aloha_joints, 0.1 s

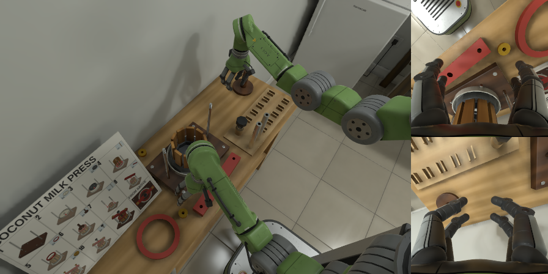R joints 13 36 29 37 134 128 49, 640 -332 161, 0 0 -100, 31 95 0, 42, tips 18 -29 147, 18 29 146, -18 29 146, -18 -29 147. L joints -12 -3 29 89 116 153 3, 462 112 97, 0 0 -100, 58 81 0, 126, tips 18 74 147, 18 -74 146, -18 -74 147, -18 74 146. Torso joints 733. Base. Camera 292 363 928, 30 -45 -84, -78 -62 5
[-0.216, -0.059, 0.510, 1.550, 2.027, 2.663, 0.047, 1.00, 0.018, 0.074, 0.147, 0.018, -0.074, 0.146, -0.018, -0.074, 0.147, -0.018, 0.074, 0.146, 0.233, 0.630, 0.507, 0.651, 2.340, 2.235, 0.852, 0.33, 0.018, -0.029, 0.147, 0.018, 0.029, 0.146, -0.018, 0.029, 0.146, -0.018, -0.029, 0.147, 0.733, 0.000, 0.000, 0.000]

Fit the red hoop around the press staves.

[-0.215, -0.059, 0.510, 1.550, 2.027, 2.663, 0.046, 1.00, 0.018, 0.074, 0.147, 0.018, -0.074, 0.146, -0.018, -0.074, 0.146, -0.018, 0.074, 0.146, 0.232, 0.629, 0.508, 0.651, 2.339, 2.236, 0.852, 0.33, 0.018, -0.029, 0.147, 0.018, 0.029, 0.146, -0.018, 0.029, 0.146, -0.018, -0.029, 0.146, 0.733, 0.000, -0.047, 0.001]
